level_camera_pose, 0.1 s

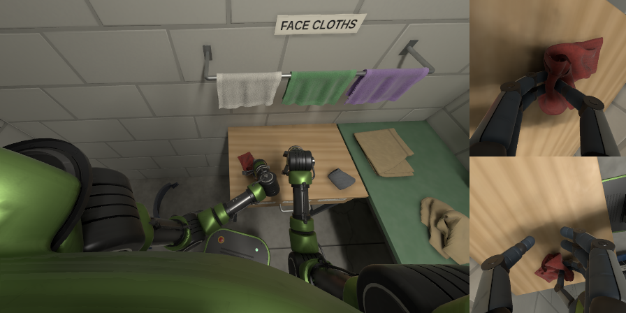R 257 730 363, 3 100 8, -34 9 -94, 40, tips 0 -29 145, 12 28 147, -12 28 147. L 110 802 375, -6 93 35, -17 -36 92, 5, tips 0 16 145, 12 -7 148, -12 -6 147. Base. Head 14 60. Camera 1637, 0 87 50, 100 0 0
R564682341503600508466509406040t500500500i500500500m500500500 L527700344494593535483464592005t500500500i500500500m500500500 B500500500 E500500

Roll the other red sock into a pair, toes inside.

Ri500501501 L527698345497598519475481595000t500471484i500524487m500522488
